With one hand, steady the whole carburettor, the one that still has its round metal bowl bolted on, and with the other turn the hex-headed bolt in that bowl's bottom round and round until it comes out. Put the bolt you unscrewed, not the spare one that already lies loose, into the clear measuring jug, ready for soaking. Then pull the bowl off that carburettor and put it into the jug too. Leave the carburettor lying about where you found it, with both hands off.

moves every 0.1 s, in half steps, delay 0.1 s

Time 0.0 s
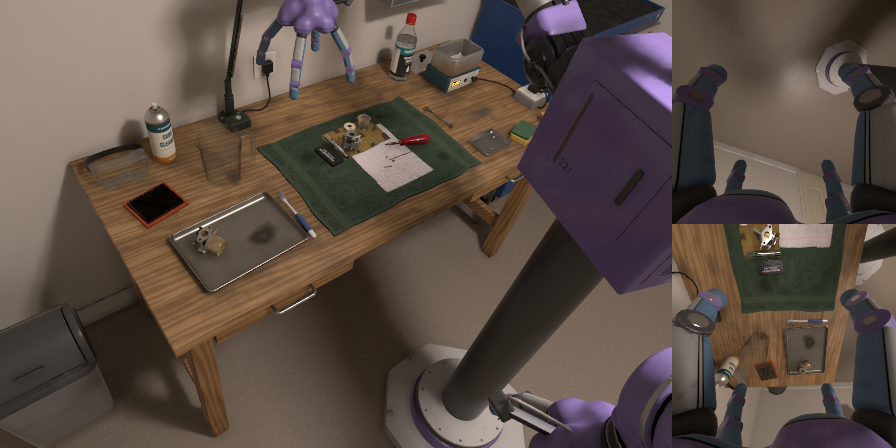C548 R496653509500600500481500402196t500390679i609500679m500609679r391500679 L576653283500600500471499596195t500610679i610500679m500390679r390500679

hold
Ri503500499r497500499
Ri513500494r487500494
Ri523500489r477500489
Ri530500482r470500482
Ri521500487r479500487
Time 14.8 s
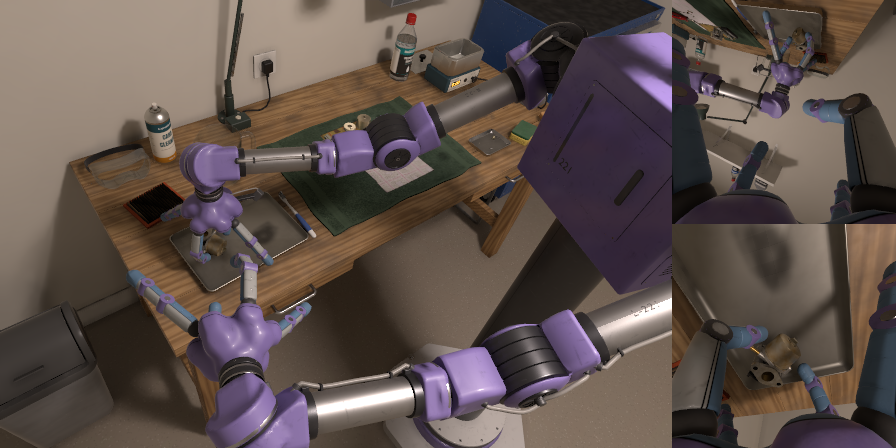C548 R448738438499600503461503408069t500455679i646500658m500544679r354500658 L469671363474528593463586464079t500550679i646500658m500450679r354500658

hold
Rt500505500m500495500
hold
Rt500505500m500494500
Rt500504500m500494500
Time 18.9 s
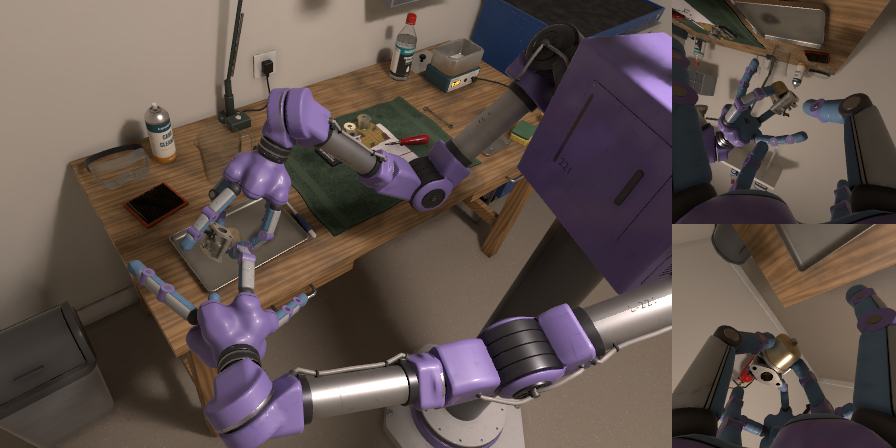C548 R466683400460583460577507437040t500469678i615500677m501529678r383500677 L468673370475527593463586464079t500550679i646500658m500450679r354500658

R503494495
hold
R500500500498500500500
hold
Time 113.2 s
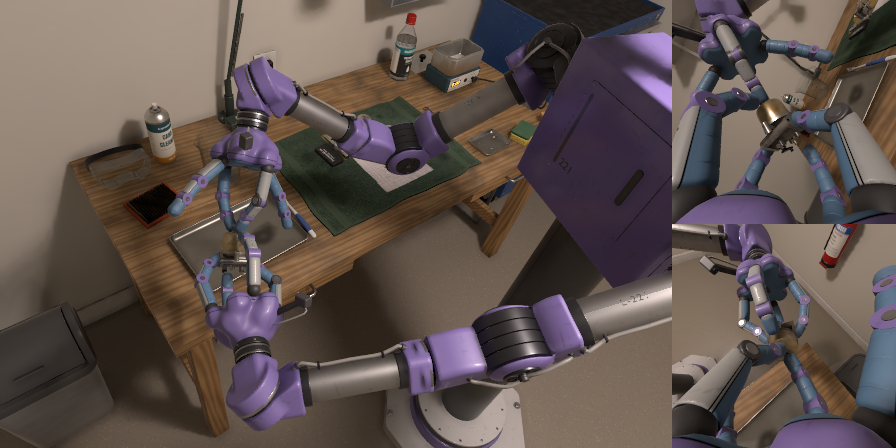C548 R469675401491567426425544549003t500492678i639500663m499515679r361500663 L469686389474501596592532525038t500526675i560500679m495468679r441500678

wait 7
R503510493t500502499m501495498
R503506497t500499500m500499500
R502504502t500498500m500502500
R503502503t500496500m500505500
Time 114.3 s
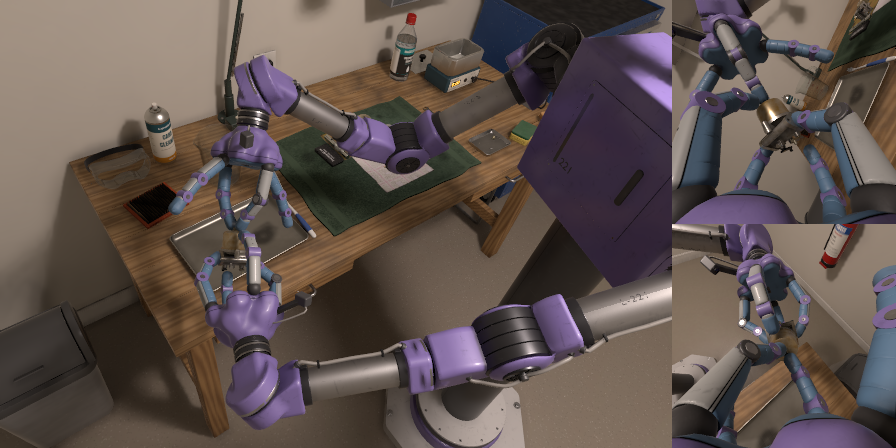C548 R469674402491567426425544549004t500491677i639500663m499514679r361500663 L469686389474501597592532525038t500526675i560500679m496468679r441500678

R501498506t500496500
R502496508t500496501
R502492510t500496502m499505502
R503490512
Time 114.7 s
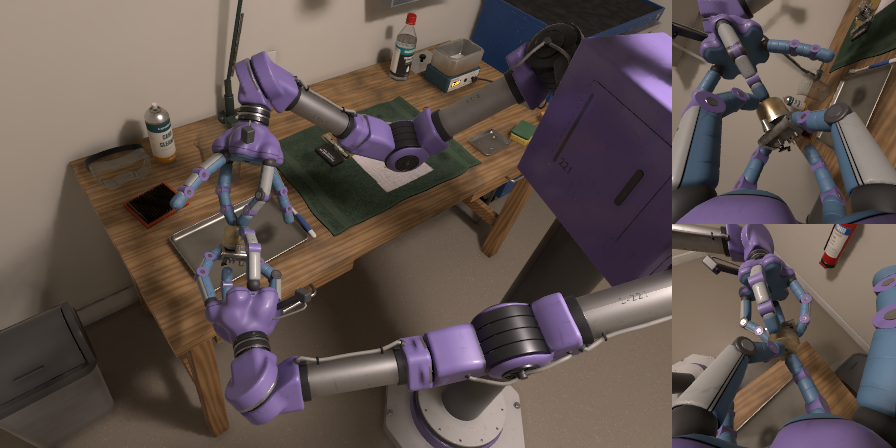C548 R470673404491567426425544549010t500488677i639500663m499517678r361500663 L469684391474500597592532524038t500526675i560500679m499468679r441500678

R502486516t500497501i501500499m500502501r499500499
R502484518499502496500t500497500i504500497m501498500r496500497
R502486518497522476500i504500497r495500496
R502488516495538458500t500498501
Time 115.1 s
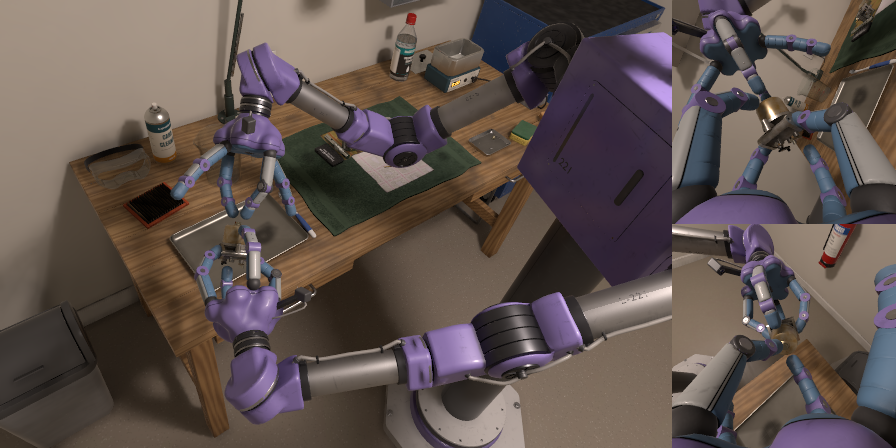C548 R470670407491567426428547551016t500484678i641500661m499519679r359500661 L469684391474500597592532524038t500526675i560500679m499468679r441500678

R503494512497530468500t500499501i503500498r496500497
hold
R500500500i503500498
hold
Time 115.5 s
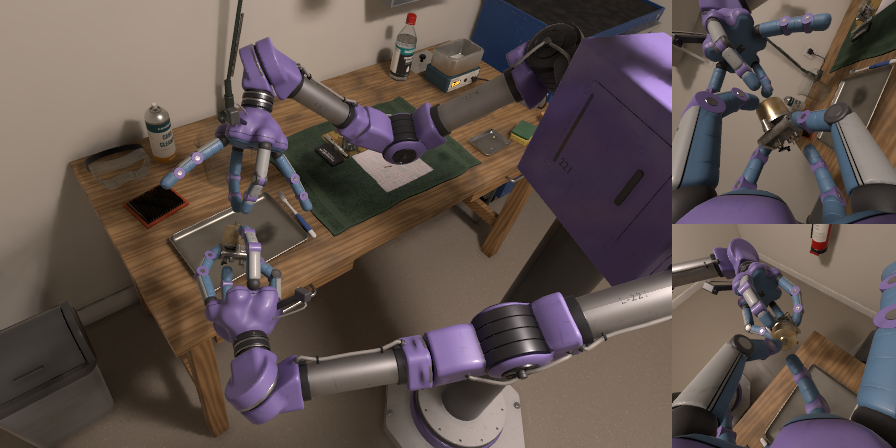C548 R471669409491567426447560561016t500483679i645500658m499518679r354500657 L469684391474500597592532524038t500526675i560500679m499468679r441500678

hold
Rt500495502m501505502
Rt500473508m501527508
Rt500442508m500559508
Rt500428500m500577499
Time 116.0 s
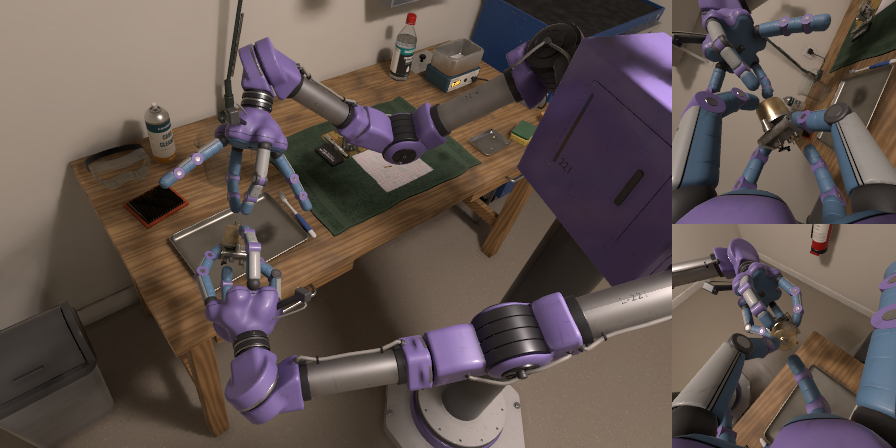C548 R470669409491567426447559560034t500473683i646500657m500526682r354500657 L469684391474500597592532524038t500526675i560500679m499468679r441500678

Rt500440492m500564492
Rt500465491
hold
hold
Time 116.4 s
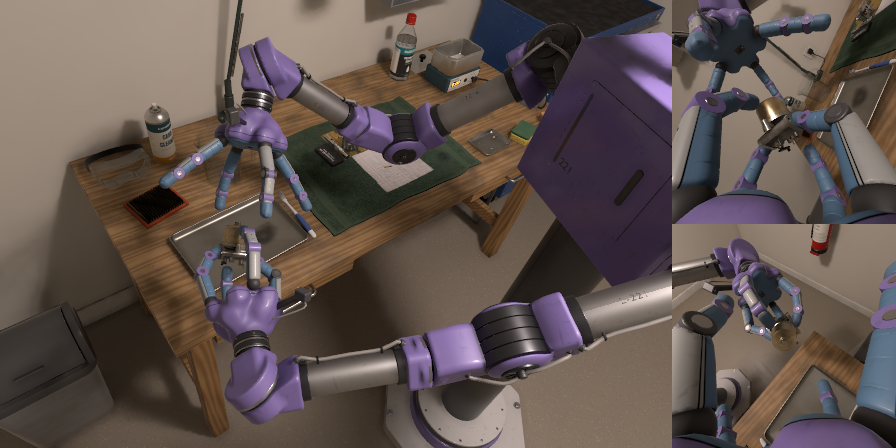C548 R470669409491567426447559560190t500395681i646500657m500604681r354500657 L469684391474500597592532524038t500526675i560500679m499468679r441500678

Rm500502499
hold
hold
Rt500514500m500488500
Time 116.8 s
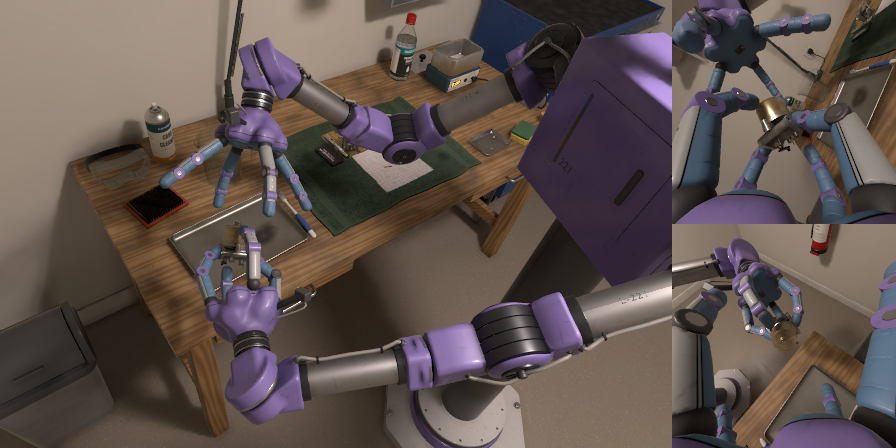C548 R470669409491567426447559560196t500390679i646500657m500609679r354500657 L469684391474500597592532524038t500526675i560500679m499468679r441500678

hold
Rt500511500m500489500
Rt500506500m500489500
Rt500504500m500489500
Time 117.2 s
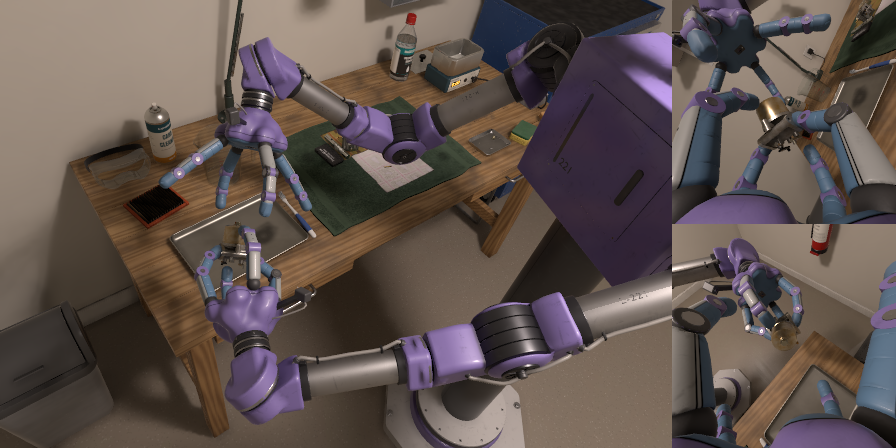C548 R470669409491567426447559560172t500405679i646500657m500596679r354500657 L469684391474500597592532524038t500526675i560500679m499468679r441500678

Rt500504500m500489500
Rt500506500m500489500
Rt500508500m500489500
Rt500508500m500489500
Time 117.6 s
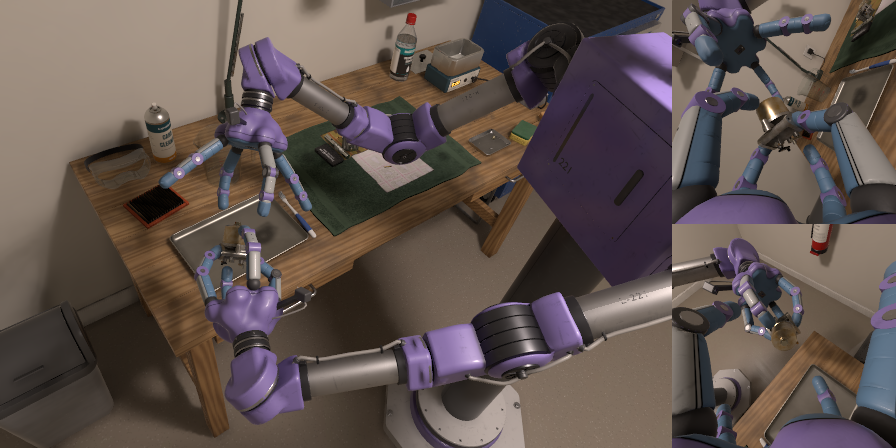C548 R470669409491567426447559560150t500412679i646500657m500581679r354500657 L469684391474500597592532524038t500526675i560500679m499468679r441500678

Rt500508500m500489500
Rt500508500m500489500
Rt500508500m500488500
Rt500508500m500488500
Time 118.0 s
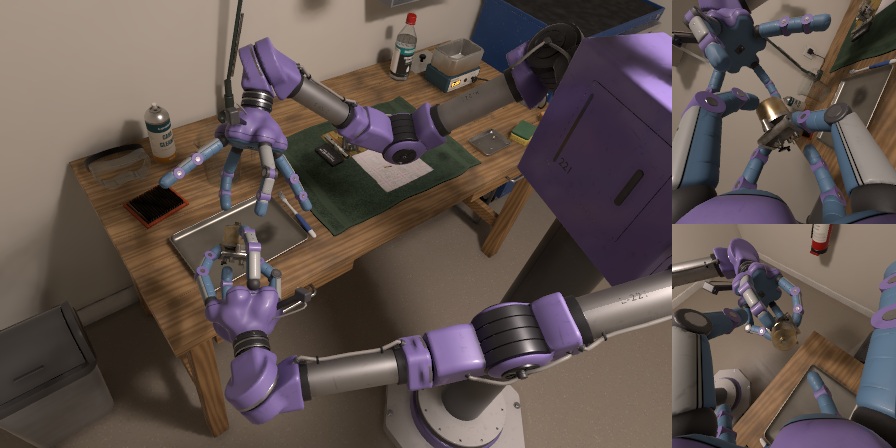C548 R470669409491567426447559560126t500423679i646500657m500568679r354500657 L469684391474500597592532524038t500526675i560500679m499468679r441500678

Rt500508500m500488500
Rt500511500m500487500
Rt500512500m500487500
Rt500512500m500487494
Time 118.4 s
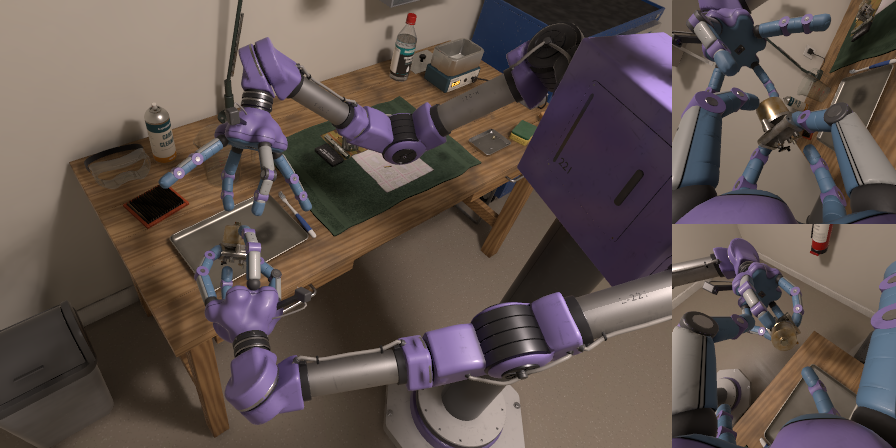C548 R470669409491567426447559560098t500435679i646500657m500552679r354500657 L469684391474500597592532524038t500526675i560500679m499468679r441500678

Rt500512500m500487488
Rt500513500m500487485
Rt500513495m500489490
Rt500513490m500489495
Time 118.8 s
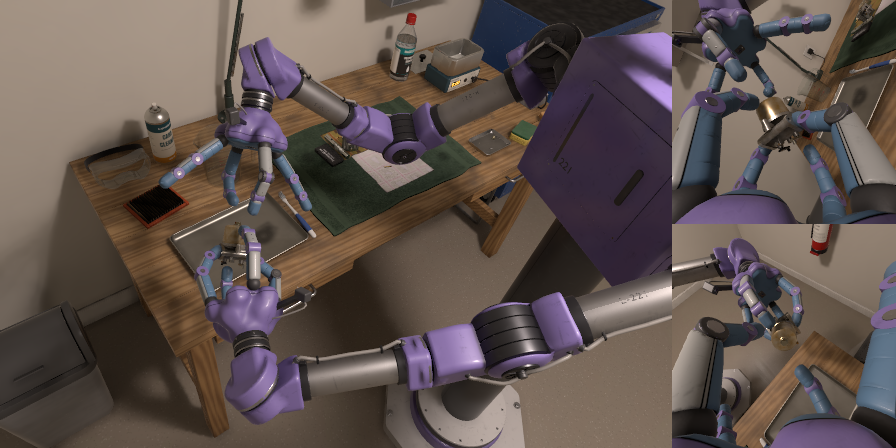C548 R470669409491567426447559560064t500451679i646500657m500535665r354500657 L469684391474500597592532524038t500526675i560500679m499468679r441500678

Rt500511488m500490499
Rt500511489m500488499
Rt500510494m500495500
Rt500508497m500494500
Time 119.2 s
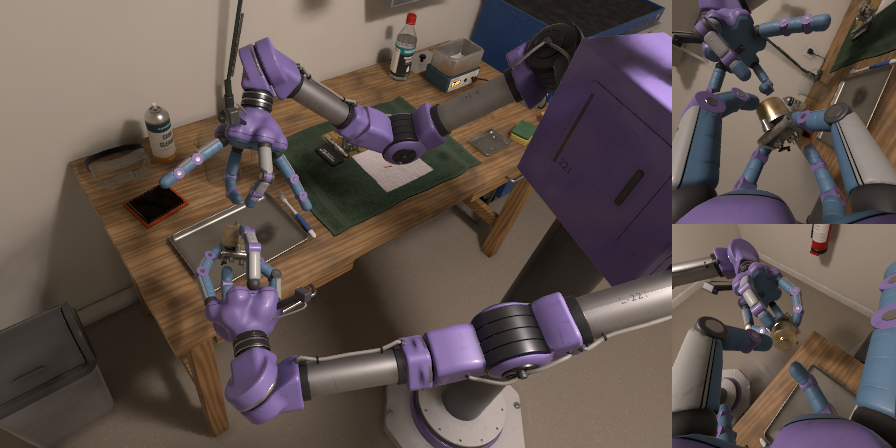C548 R470669409491567426447559560035t500467665i646500657m500522663r354500657 L469684391474500597592532524038t500526675i560500679m499468679r441500678

Rt500505499m500497500
Rt500504500
Rt500504500
Rt500506500
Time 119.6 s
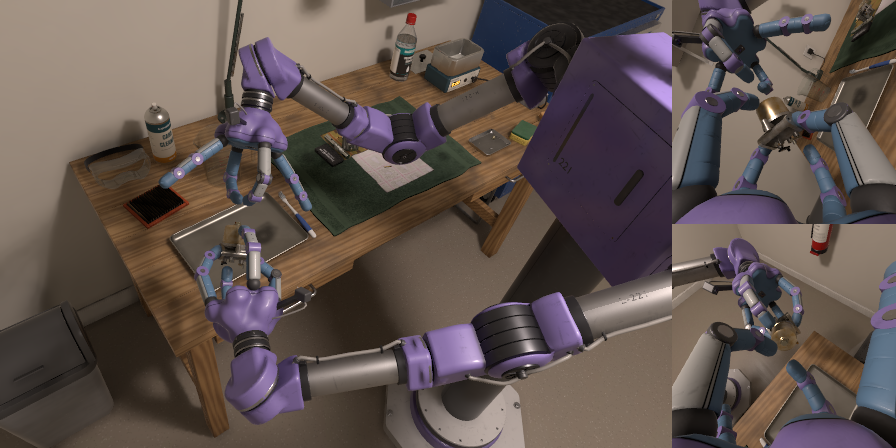C548 R470669409491567426447559560024t500475663i646500657m500519663r354500657 L469684391474500597592532524038t500526675i560500679m499468679r441500678

Rt500506500
Rt500502498i499500501m500497498
Rt500505495i495500504m500490493r505500504
Rt500501500i499500500m500501500r500500501
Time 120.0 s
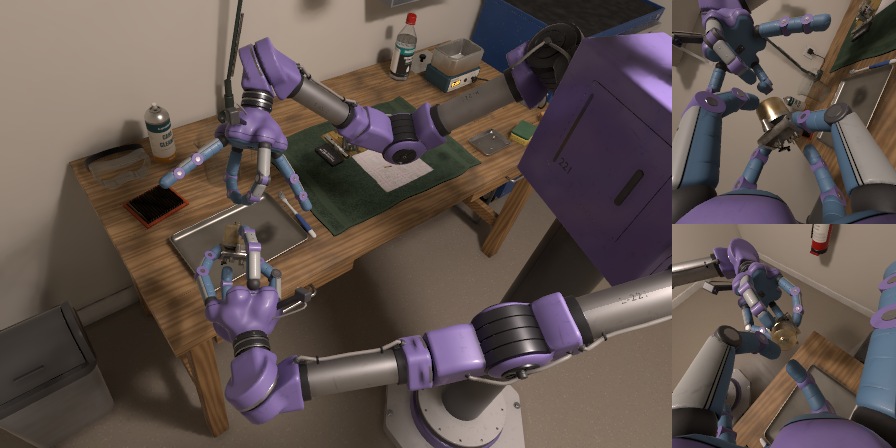C548 R470669409491567426447559560017t500480662i646500658m500517662r354500657 L469684391474500597592532524038t500526675i560500679m499468679r441500678

Ri501500499m500503502r499500499
hold
Rt500500501
hold
R500502498
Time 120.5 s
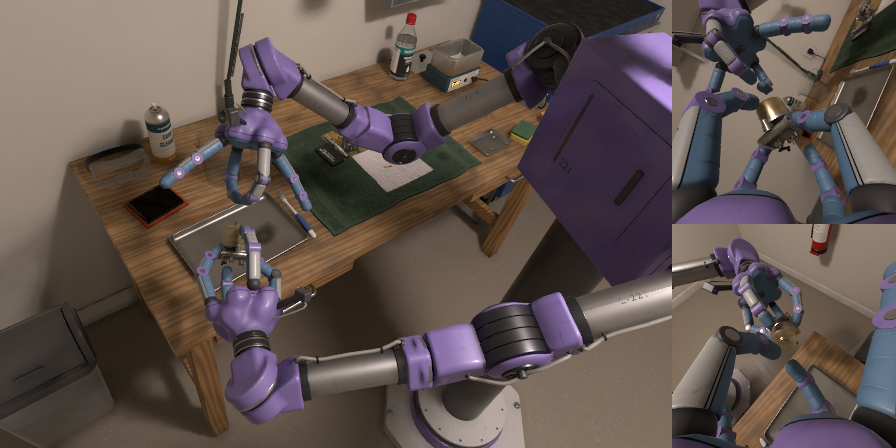C548 R470669409491567426447559560016t500482663i646500657m500517662r354500657 L469684391474500597592532524038t500526675i560500679m499468679r441500678

R500508492
R498516484
R498520480500498498500
R497520478
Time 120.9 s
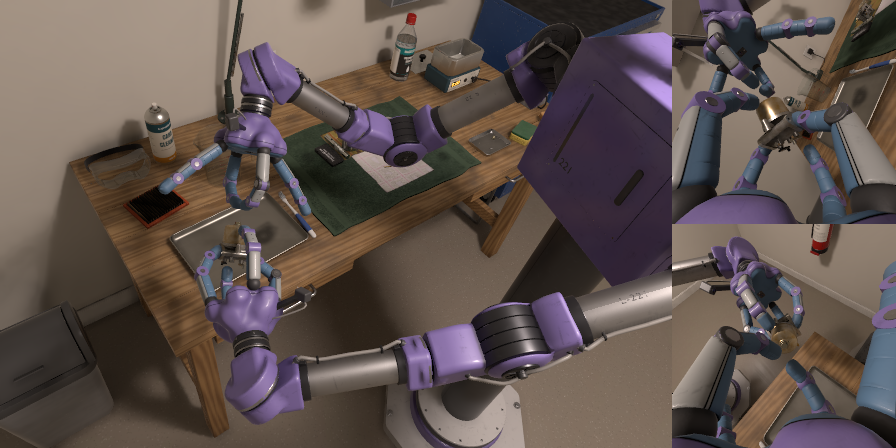C548 R470671406491567426447560560016t500482663i646500657m500517662r354500657 L469684391474500597592532524038t500526675i560500679m499468679r441500678

R498514482498498500500
R497510488
R499506494
hold
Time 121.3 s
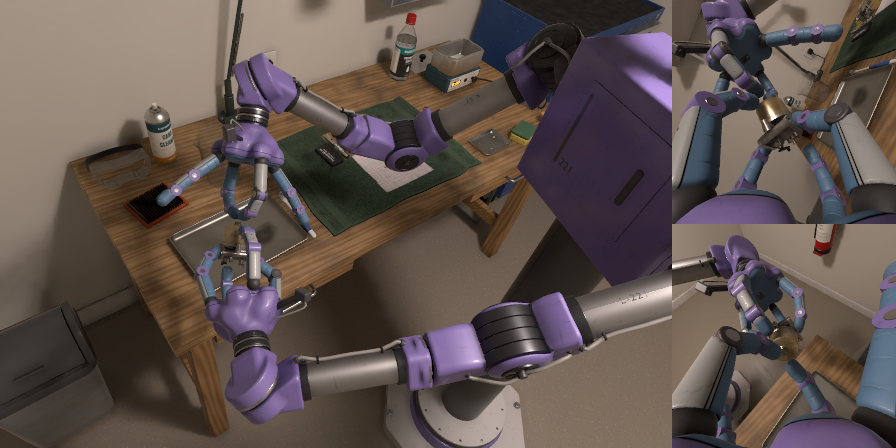C548 R470674403492566425446560559016t500482663i646500657m500517662r354500657 L469684391474500597592532524038t500526675i560500679m499468679r441500678

hold
hold
R500502498
R501502496
R501502496
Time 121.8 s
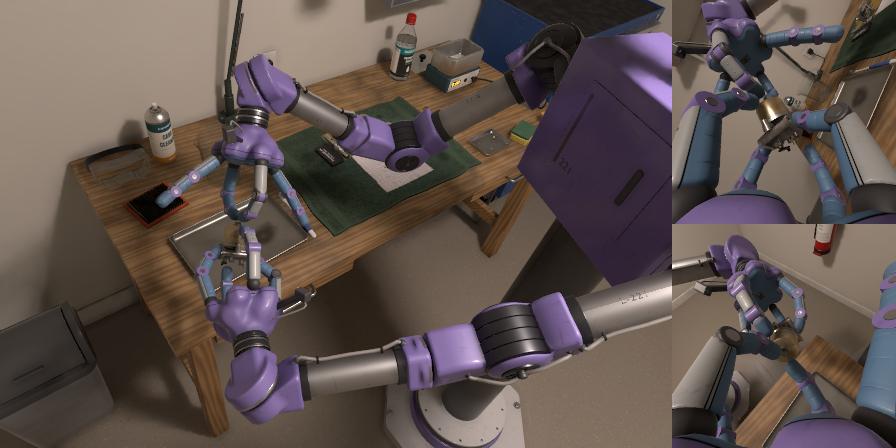C548 R470675403492566425446560559016t500482663i646500657m500517662r354500657 L469684391474500597592532524038t500526675i560500679m499468679r441500678

R499502496
R500502498
hold
hold
Rt500505500m500496501
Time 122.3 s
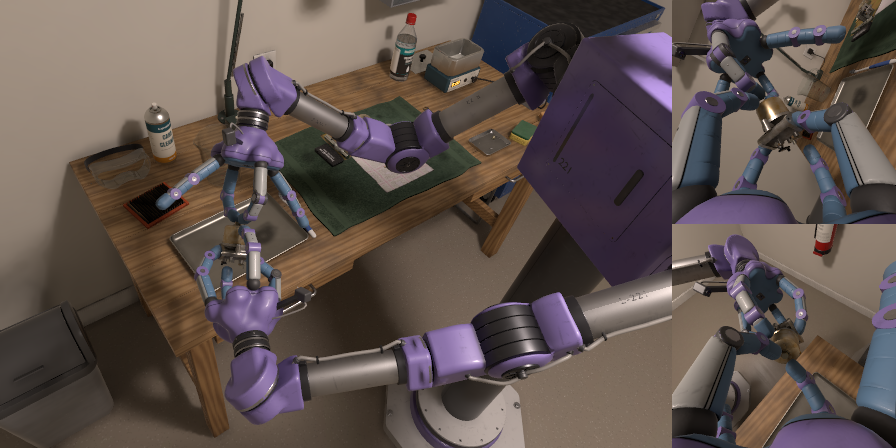C548 R470675402492566425446560559016t500482663i646500657m500517662r354500657 L469684391474500597592532524038t500526675i560500679m499468679r441500678

hold
Rt500505500m500495500
Rt500505500m500494500
Rt500505500m500494500
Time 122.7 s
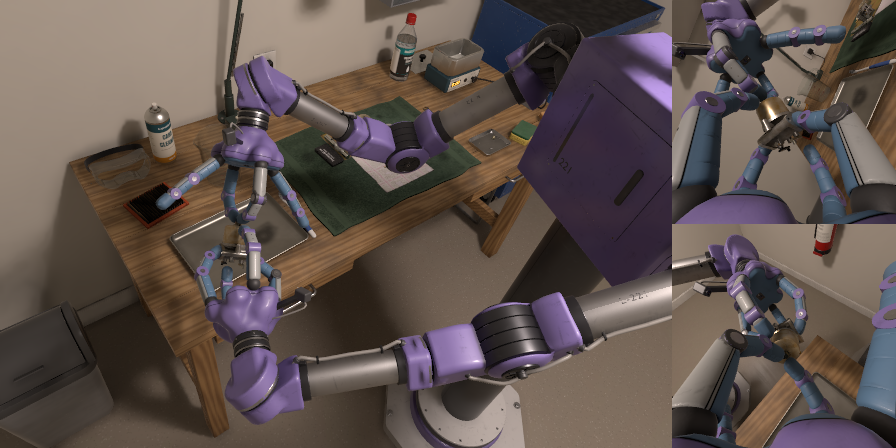C548 R470675402492566425446560559006t500487663i646500657m500513663r354500657 L469684391474500597592532524038t500526675i560500679m499468679r441500678

Rt500500499m500499499
R500502498501498504500t500509492i497500503m500486487r503500503
R499506494502492508500t500517484i493500506m500474474r506500505
R498508490501488514500t500523478i493500506m500466464r508500506
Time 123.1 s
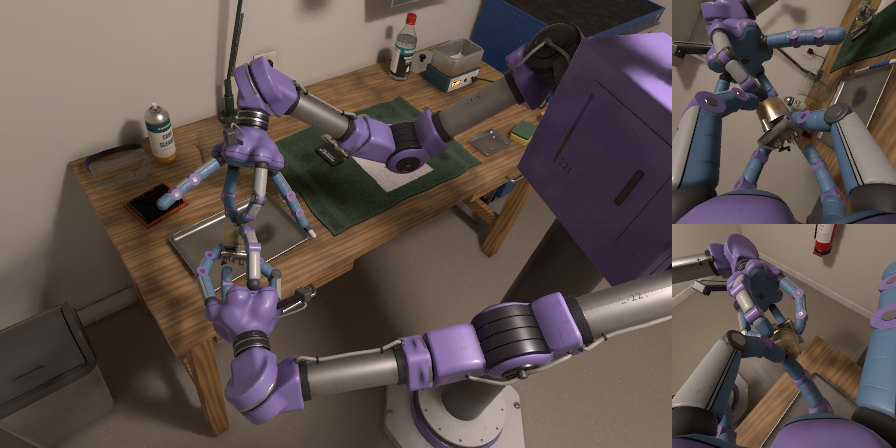C548 R470675402492566426444559559004t500488663i645500659m500512664r356500659 L469684391474500597592532524038t500526675i560500679m499468679r441500678

R499510488502484518500i492500506r508500506
R499512486502482520500t500523478i492500506r508500506
R498514482502480520500i492500506r508500505
R498516482502482520500i492500505m503466464r508500505
